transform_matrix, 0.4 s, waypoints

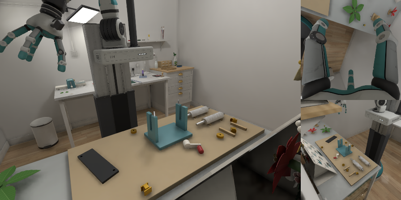R 361 -371 350, 10 -46 -88, -56 -76 33, 158, tips 0 -90 147, 85 -28 147, 53 73 147, -53 73 147, -85 -28 147. Base. Camera 1001 -302 373, -82 46 -34, 50 86 -6
matrix: 0.820 -0.564 0.099 0.361 -0.465 -0.756 -0.460 -0.371 0.335 0.331 -0.882 0.350; gripper: 0.158; thumb: 0.000 -0.090 0.147; index: 0.085 -0.028 0.147; middle: 0.053 0.073 0.147; ring: -0.053 0.073 0.147; little: -0.085 -0.028 0.147
base: 0.000 0.000 0.000

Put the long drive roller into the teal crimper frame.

matrix: 0.819 -0.565 0.102 0.357 -0.462 -0.755 -0.465 -0.362 0.340 0.334 -0.879 0.354
